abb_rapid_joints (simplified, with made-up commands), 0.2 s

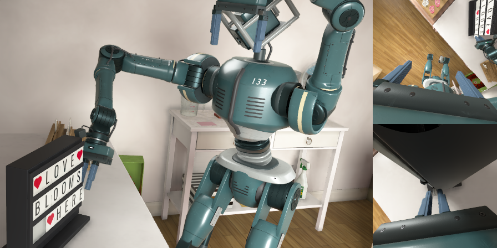R joints 103 50 -126 102 -108 36 -141, 549 -225 100, 47 20 -86, 41 -91 1, 15. L joints 160 13 -132 67 -25 106 -143, 399 121 556, 0 0 -100, 0 -100 0, 110. Torso joints 385. Base. Camera 1288 646 637, -78 -56 -28, -61 79 11
T_ROB_R: MoveAbsJ [102.7,49.6,-126.2,101.7,-108.0,36.4,-141.4], v10, fine, tool0;
T_ROB_R: g_MoveTo 15.0;
T_ROB_L: MoveAbsJ [159.7,13.1,-132.1,67.4,-24.7,106.3,-142.7], v10, fine, tool0;
T_ROB_L: g_MoveTo 110.0;
Set_torso [385.3];
Set_base [0.0,0.0,0.0];

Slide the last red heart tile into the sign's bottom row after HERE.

T_ROB_R: MoveAbsJ [102.8,50.0,-126.2,102.2,-108.4,36.5,-141.1], v10, fine, tool0;
Set_base [-0.1,-0.1,0.0];
